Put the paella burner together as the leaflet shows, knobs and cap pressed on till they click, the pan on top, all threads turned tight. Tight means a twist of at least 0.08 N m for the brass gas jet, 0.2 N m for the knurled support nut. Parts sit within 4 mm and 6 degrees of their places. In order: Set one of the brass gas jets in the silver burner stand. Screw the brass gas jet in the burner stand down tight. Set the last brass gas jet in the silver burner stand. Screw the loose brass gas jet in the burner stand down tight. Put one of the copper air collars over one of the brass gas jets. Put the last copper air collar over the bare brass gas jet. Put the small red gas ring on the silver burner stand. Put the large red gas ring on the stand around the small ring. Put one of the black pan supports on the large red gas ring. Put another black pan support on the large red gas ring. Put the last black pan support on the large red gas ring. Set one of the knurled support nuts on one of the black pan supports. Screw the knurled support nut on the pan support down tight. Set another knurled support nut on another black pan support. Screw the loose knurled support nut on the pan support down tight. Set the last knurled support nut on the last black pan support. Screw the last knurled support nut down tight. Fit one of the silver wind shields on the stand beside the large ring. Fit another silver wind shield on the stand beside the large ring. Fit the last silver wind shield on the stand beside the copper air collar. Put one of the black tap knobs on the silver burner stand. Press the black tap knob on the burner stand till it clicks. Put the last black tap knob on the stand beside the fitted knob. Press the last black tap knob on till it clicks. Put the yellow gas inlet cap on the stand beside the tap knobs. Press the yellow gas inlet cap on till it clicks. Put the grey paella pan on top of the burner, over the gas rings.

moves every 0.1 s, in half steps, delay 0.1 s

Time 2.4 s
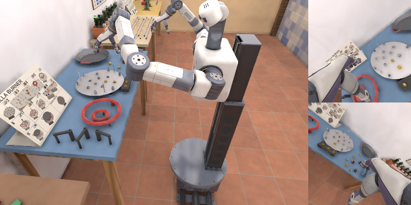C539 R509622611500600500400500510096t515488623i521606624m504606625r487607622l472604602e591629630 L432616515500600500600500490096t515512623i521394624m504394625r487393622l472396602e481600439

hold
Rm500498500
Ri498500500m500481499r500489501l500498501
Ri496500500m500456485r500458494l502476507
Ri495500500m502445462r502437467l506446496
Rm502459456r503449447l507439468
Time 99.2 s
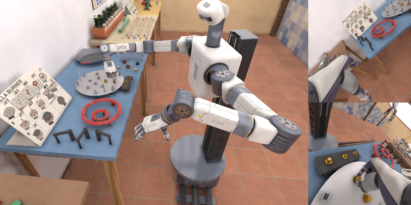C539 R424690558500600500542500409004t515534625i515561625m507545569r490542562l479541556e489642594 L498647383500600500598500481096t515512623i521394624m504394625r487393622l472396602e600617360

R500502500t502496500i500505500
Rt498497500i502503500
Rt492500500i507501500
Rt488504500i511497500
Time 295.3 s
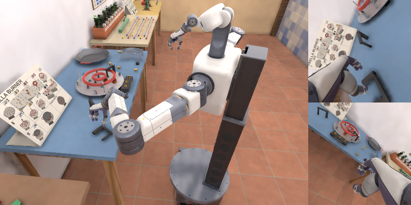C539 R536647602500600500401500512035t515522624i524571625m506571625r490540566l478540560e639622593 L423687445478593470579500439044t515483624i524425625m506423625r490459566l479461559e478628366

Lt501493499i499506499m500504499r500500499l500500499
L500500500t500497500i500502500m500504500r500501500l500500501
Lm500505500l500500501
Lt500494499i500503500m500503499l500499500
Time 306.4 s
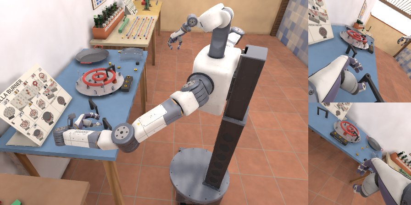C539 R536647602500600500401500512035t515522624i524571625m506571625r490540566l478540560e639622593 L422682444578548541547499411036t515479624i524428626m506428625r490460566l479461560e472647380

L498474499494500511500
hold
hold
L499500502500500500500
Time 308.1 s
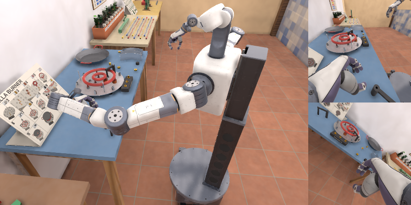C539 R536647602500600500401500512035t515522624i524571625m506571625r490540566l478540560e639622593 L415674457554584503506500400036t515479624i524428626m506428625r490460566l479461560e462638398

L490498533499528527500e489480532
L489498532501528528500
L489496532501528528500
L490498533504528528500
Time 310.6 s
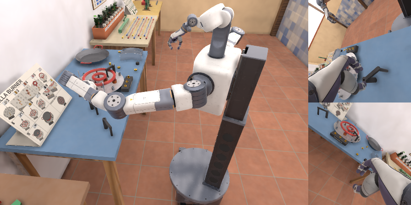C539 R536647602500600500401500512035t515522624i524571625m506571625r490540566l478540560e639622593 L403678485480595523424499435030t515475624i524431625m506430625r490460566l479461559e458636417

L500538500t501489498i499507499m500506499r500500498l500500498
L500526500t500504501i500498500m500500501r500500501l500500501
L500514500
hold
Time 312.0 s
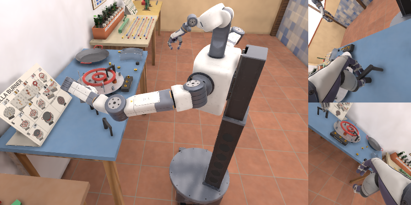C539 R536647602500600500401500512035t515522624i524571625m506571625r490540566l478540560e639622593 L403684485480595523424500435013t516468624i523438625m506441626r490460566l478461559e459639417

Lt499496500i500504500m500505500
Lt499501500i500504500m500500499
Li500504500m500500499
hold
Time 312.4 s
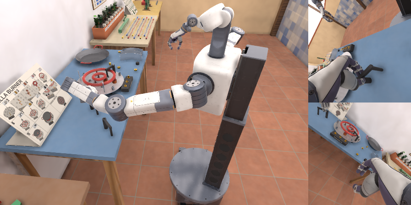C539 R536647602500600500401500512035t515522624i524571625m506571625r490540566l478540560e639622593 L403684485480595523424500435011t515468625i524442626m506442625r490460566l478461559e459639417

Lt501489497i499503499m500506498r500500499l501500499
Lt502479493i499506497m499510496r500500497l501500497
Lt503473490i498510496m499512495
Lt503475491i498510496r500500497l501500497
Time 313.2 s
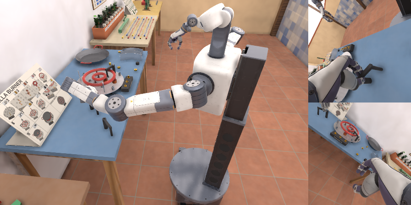C539 R536647602500600500401500512035t515522624i524571625m506571625r490540566l478540560e639622593 L403684485480595523424500435007t516465624i523443625m506444625r490460560l479461554e459639417

L500496500m499512494r500499497l500499498
L500474500
L500446500
L500414500i499511495r499499498l500499498
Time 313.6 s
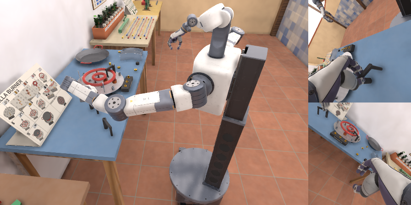C539 R536648602500600500401500512035t515522624i524571625m506571625r490540566l478540560e639622593 L403678485480595523424500435007t516465624i523442625m505444625r490459558l479460553e459637417

L503396500
L502388501
L500392500t501477491r500498499l500499500e494444511
L500410500e496448512
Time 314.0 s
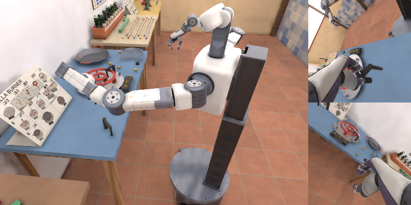C539 R536647602500600500401500512035t515522624i524571625m506571625r490540566l478540560e639622593 L403656485480595523424500435006t516465624i524443625m505444625r490457556l478458551e457628418

L500432500e497458510
L502462501
hold
hold
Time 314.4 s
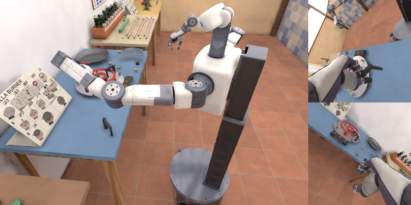C539 R536648602500600500401500512035t515522624i524571625m506571625r490540566l478540560e639622593 L403649485480595523424500435006t515465624i524443625m505444625r490457556l478458551e457622419

hold
hold
B501500498
B501498490
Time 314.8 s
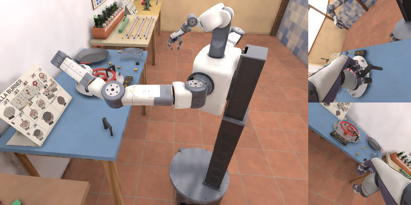C539 R536647602500600500401500512035t515522624i524571625m506571625r490540566l478540560e639622593 L403649485480595523424500435006t516465624i524443625m505444625r490457556l478458551e457622420

B502494480
B503491468
B505489458
B507487449
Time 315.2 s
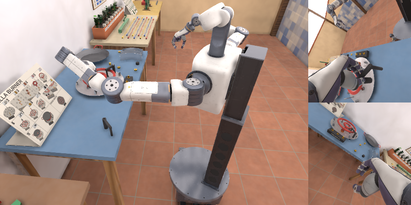C539 R549647609500600500402500520035t515522624i524571625m506571625r490540566l478540560e650622591 L406650504482595525419500442006t515465624i524443625m505444625r490457556l478458551e454622434

B508484441
B509482434
B511482428
B513481422
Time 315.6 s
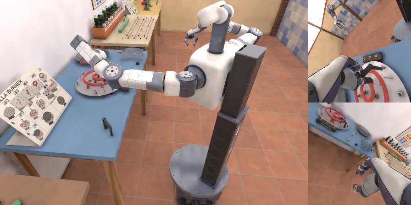C539 R581647622500600500409500541035t515522624i524571625m506571625r490540566l478540560e673622584 L419650551488595528408500461006t515465624i524443625m505444625r490457556l478458551e451622467

Lt500477491i497511496m501513493 B515481420
B517481418
B517482419
Lm498511494 B518483420
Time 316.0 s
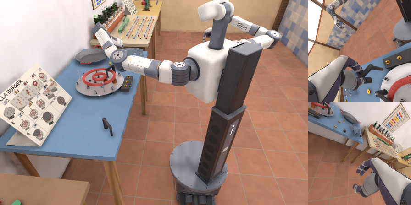C539 R613648629500600500419500559035t515522624i524571625m506571625r490540566l478540560e698622570 L439650593494595530402500481006t515465624i523443625m509444625r490457556l478458551e454622509

B518485423
B517488429
B517490433
B515491441
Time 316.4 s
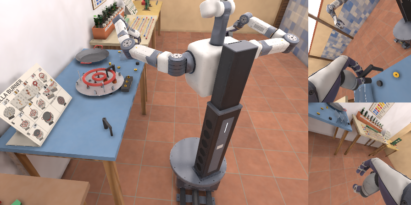C539 R647648629500600500436500577035t515522624i524571625m506571625r490540566l478540560e714622554 L470650635501595530400500505007t515465624i523443625m508444625r490457556l478458551e463622546

B513493449
B511495458
B508497468
B505498480
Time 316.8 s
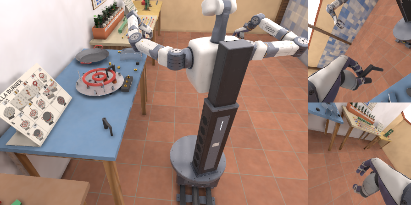C539 R662648626500600500444500583035t515522624i524571625m506571625r490540566l478540560e721622542 L487650651504595530401500516007t515465624i523443625m508444625r490457556l478458551e472622567

Lm498512494 B502499491
hold
hold
hold
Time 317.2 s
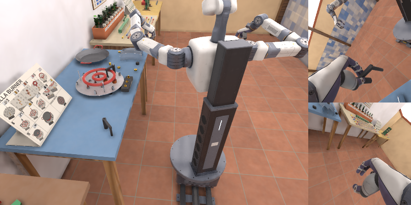C539 R663647625500600500446500584035t515522624i524571625m506571625r490540566l478540560e722622540 L489650653505595530401500517007t515465624i523443625m508444625r490457556l478458551e473622569

hold
Li499509496m498513493
hold
hold
L476498479500490500500
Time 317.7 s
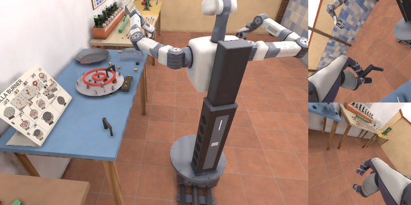C539 R663648625500600500446500584035t515522624i524571625m506571625r490540566l478540560e722622540 L489650653505595530401500517006t515465624i523443625m508444625r490457556l478458551e473622569

L449498458500480500500
L422500441500472500500
L414500435500470500500
L411500432500466500500
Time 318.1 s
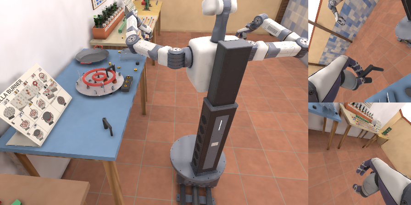C539 R663647625500600500446500584035t515522624i524571625m506571625r490540566l478540560e722622540 L477650645500595531400499503006t515465624i523443624m508444625r490457556l478458551e460626556

L415498433500466500500e444506405
L414500432500468500500e452500408
L412500431500468500500
L412500431498466499500
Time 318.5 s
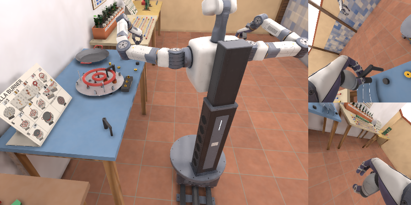C539 R663648625500600500446500584035t515522624i524571625m506571625r490540566l478540560e722622540 L457650629492595530403499477006t515465624i523443624m508444625r490457556l478458551e450627538

L412500433500466500500
L414500435500468500500
L412500433500468500500
L412498433500466500500
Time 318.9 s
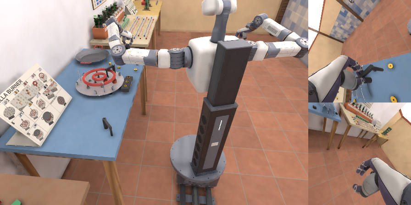C539 R663647625500600500446500584035t515522624i524571625m506571625r490540566l478540560e722622540 L438651616486595527411500454006t515465624i523443624m508444625r490457556l478458551e445627522

L412500433500466500500t501477490i499508497m497514492
L414500435500468500500
L414500435500468500500
L412498433499466502500
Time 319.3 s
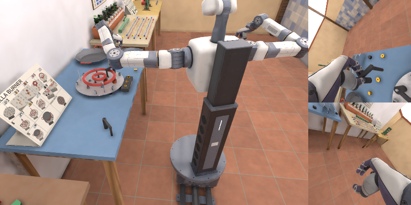C539 R663647625500600500446500584035t515522624i524571625m506571625r490540566l478540560e722622540 L420651603480595523424500435006t516465624i524444625m508444625r490457556l478458551e443626509

L411500432499466502500
L412500433500466500500
L412500433500466500500
L412500433499466502500
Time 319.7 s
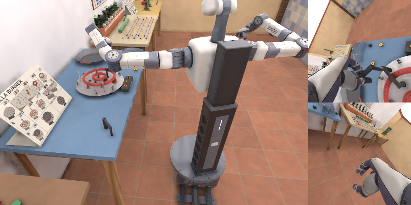C539 R663647625500600500446500584035t515522624i524571625m506571625r490540566l478540560e722622540 L401651589475595517442500419006t516465624i524444625m508444625r490457556l478458551e443624501

L412500433500468503500
L414498435502468501500
L412500433500468500500t502477491
L413500436500466500500
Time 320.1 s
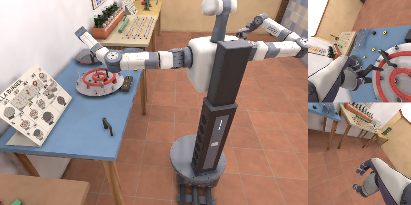C539 R663647625500600500446500584035t515522624i524571625m506571625r490540566l478540560e722622540 L385652577472595512460500408006t516465624i524444625m508444625r490457556l478458551e443623498

L418500440499468502500e497494510
L428498445499472502500e498492516
L443498456499478502500e497494520
L468500476e498498516
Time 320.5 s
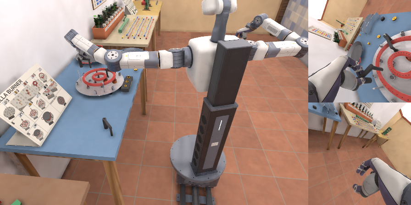C539 R663647625500600500446500584035t515522624i524571625m506571625r490540566l478540560e722621540 L367652564470595506482500402007t516465624i524443625m508444625r490457556l478458551e443622501

L490498493500496500500e498500509
Le499500502
hold
L502498501499500502500
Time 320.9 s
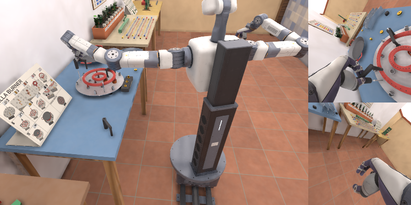C539 R663647625500600500446500584035t515522624i524571625m506571625r490540566l478540560e722622540 L366652563470595505483500401007t516465624i524443625m508444625r490457556l478458551e443622502

hold
hold
L500500500500498500500
L500504500498494499500
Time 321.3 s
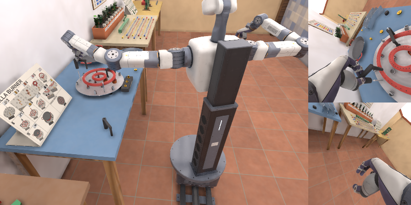C539 R663647625500600500446500584035t515522624i524571625m506571625r490540566l478540560e722622540 L366652564470595505483499401007t516465624i524443625m508444625r490457556l478458551e443622502

L500508500498494499500
L500510500
L501510498
L501510498
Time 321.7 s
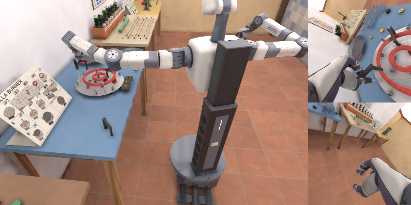C539 R663647625500600500446500584035t515522624i524571625m506571625r490540566l478540560e722622540 L365654564470595503486499401007t516465624i524443625m508444625r490457556l478458551e443623501

L501508498
L500508500
L502506501
L502506501
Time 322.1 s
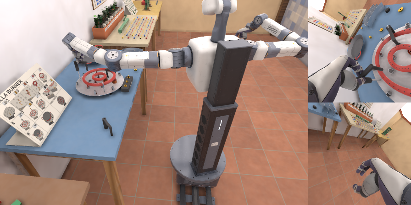C539 R663647625500600500446500584035t515522624i524571625m506571625r490540566l478540560e722622540 L365656563470595503486499401007t516465624i524443625m508444625r490457556l478458551e443623500

L501506498
L501508498i498507498m497514492
L500510500
L500512500
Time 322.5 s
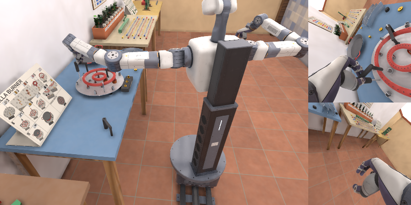C539 R663647625500600500446500584035t515522624i524571625m506571625r490540566l478540560e722622540 L365659563470595503486499401006t517465624i524442625m504445624r490457556l478458551e443623500

L500512500t500477491i498509496m501512493
L501510498
L501510498
L500510500
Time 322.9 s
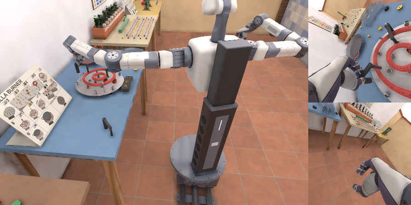C539 R663647625500600500446500584035t515522624i524571625m506571625r490540566l478540560e722622540 L365661563470595503486499401006t517465624i523442625m507445624r490457556l478458551e443624499

L502510501
L502510501
L501510498t498477491i499509497m498512494
L501508498
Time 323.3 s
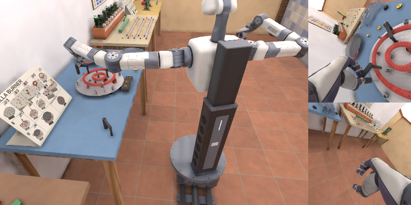C539 R663647625500600500446500584035t515522624i524571625m506571625r490540566l478540560e722622540 L365664564470595503486499401006t517465624i523442625m507445624r490457556l478458551e443624499

L501508498
L500510500
L500512500
L500512500
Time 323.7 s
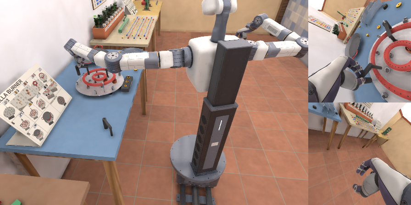C539 R663647625500600500446500584035t515522624i524571625m506571625r490540566l478540560e722622540 L365666564470595503486499401006t517465624i524442625m505445624r490457556l478458551e443625499

L501510498t497477491
L501508498
L501510498
L500510500
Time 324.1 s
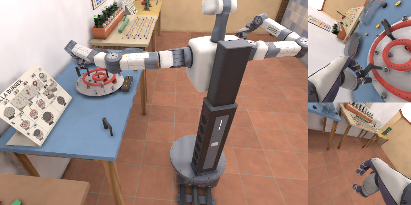C539 R663647625500600500446500584035t515522624i524571625m506571625r490540566l478540560e722622540 L365668563470595503486499401007t516465624i524443625m505445624r490457556l478458551e443625498

L500510500
L500510500
L501512498
L501512498
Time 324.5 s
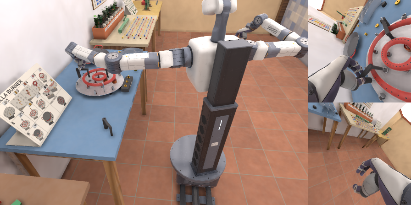C539 R663647625500600500446500584035t515522624i524571625m506571625r490540566l478540560e722622540 L365671564470595503486499401007t516465624i524443625m505445624r490457556l478458551e443625498

L500510500
L500510500
L500510500
L500510500
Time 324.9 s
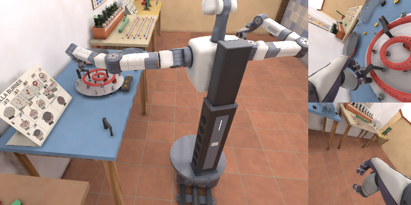C539 R663647625500600500446500584035t515522624i524571625m506571625r490540566l478540560e722622540 L365674564470595503486499401007t516465624i524443625m505445624r490457556l478458551e443626498

L500510500
L501512498
L501512498
L500510500
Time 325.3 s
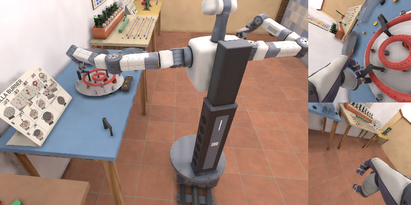C539 R663647625500600500446500584035t515522624i524571625m506571625r490540566l478540560e722622540 L366676563470595503486499401007t516465624i524443625m505445624r490457556l478458551e443626498

L500510500
L500510500
L500508500t497477491
L500498500
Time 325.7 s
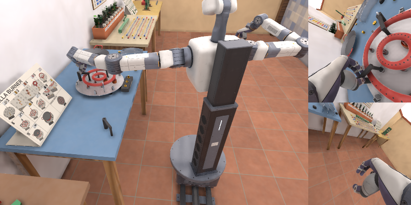C539 R664647625500600500446500584035t515522624i524571625m506571625r490540566l478540560e722622540 L366678564470595503486499401007t515465624i524443625m505445624r490457556l478458551e443627498

hold
hold
hold
hold
